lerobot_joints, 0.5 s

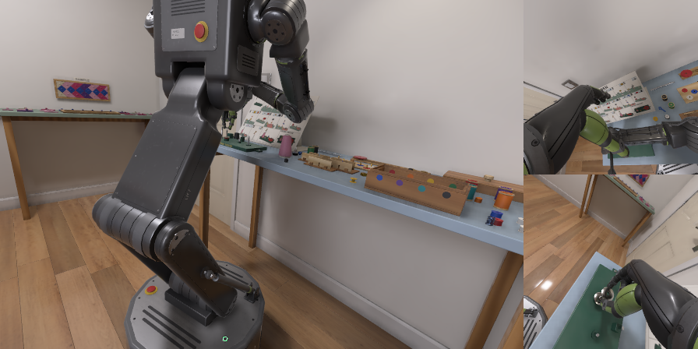R joints 47 0 -66 91 51 -71 1, 360 179 886, -11 3 -99, 25 97 0, 13, tips 16 26 125, 15 65 126, 6 44 67, -10 41 60, -21 40 54. L joints 142 10 -93 103 -76 86 -87, 357 -55 1259, 0 0 -100, -100 0 0, 96, tips 15 12 123, 21 -106 124, 4 -106 125, -13 -107 122, -28 -104 102. Torso joints 457. Base. Camera -575 -528 1005, 85 45 -28, 49 -87 9
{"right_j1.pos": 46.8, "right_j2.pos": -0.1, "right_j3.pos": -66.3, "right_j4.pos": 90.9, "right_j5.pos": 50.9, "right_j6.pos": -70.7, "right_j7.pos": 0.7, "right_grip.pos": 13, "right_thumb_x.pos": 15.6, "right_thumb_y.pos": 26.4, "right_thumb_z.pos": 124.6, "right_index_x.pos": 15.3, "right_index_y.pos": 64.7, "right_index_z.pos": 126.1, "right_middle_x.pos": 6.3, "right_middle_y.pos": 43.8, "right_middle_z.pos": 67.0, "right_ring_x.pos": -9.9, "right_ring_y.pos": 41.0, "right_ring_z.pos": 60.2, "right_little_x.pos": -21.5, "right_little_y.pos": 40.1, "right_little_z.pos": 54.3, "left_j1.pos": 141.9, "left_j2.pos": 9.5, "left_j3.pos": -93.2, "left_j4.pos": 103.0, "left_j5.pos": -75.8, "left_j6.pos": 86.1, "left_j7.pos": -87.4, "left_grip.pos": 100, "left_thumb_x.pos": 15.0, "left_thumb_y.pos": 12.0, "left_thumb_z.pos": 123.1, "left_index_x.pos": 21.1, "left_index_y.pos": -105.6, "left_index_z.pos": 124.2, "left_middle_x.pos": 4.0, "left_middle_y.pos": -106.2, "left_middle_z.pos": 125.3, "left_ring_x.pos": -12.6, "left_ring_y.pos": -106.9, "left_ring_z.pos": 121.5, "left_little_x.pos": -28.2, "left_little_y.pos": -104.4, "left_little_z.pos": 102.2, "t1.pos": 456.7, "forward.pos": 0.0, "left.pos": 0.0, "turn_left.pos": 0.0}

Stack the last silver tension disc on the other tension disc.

{"right_j1.pos": 46.1, "right_j2.pos": 0.1, "right_j3.pos": -66.6, "right_j4.pos": 90.4, "right_j5.pos": 50.6, "right_j6.pos": -69.6, "right_j7.pos": 0.0, "right_grip.pos": 0, "right_thumb_x.pos": 16.9, "right_thumb_y.pos": 33.4, "right_thumb_z.pos": 123.8, "right_index_x.pos": 16.1, "right_index_y.pos": 57.7, "right_index_z.pos": 124.5, "right_middle_x.pos": 6.2, "right_middle_y.pos": 43.7, "right_middle_z.pos": 67.7, "right_ring_x.pos": -10.0, "right_ring_y.pos": 41.2, "right_ring_z.pos": 60.0, "right_little_x.pos": -21.1, "right_little_y.pos": 40.1, "right_little_z.pos": 54.2, "left_j1.pos": 141.9, "left_j2.pos": 9.5, "left_j3.pos": -93.2, "left_j4.pos": 103.0, "left_j5.pos": -75.8, "left_j6.pos": 86.1, "left_j7.pos": -87.4, "left_grip.pos": 100, "left_thumb_x.pos": 15.0, "left_thumb_y.pos": 12.0, "left_thumb_z.pos": 123.1, "left_index_x.pos": 21.1, "left_index_y.pos": -105.6, "left_index_z.pos": 124.2, "left_middle_x.pos": 3.9, "left_middle_y.pos": -106.2, "left_middle_z.pos": 125.3, "left_ring_x.pos": -12.6, "left_ring_y.pos": -106.9, "left_ring_z.pos": 121.5, "left_little_x.pos": -28.2, "left_little_y.pos": -104.3, "left_little_z.pos": 102.2, "t1.pos": 456.7, "forward.pos": 0.0, "left.pos": 0.1, "turn_left.pos": 0.0}
